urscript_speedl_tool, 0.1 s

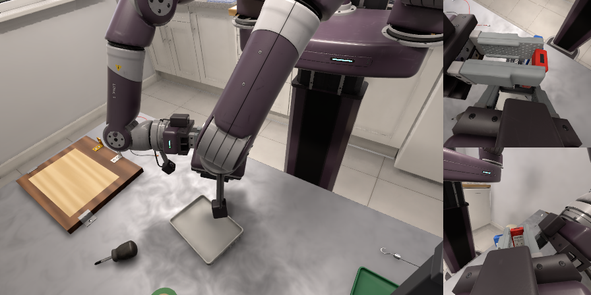R -27 351 409, 99 10 -6, -3 -35 -93, 27. L -52 414 376, -15 83 53, 96 26 -12, 64. Camera 541, -7 68 73, 100 10 0

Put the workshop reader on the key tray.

speedl(in_tool([-0.001, -0.003, 0.003, 0.00, 0.00, 0.00]), a=5) # right
rq_move(255) # right
speedl(in_tool([0.000, 0.000, 0.000, 0.00, 0.00, 0.00]), a=5) # left
rq_move(109) # left
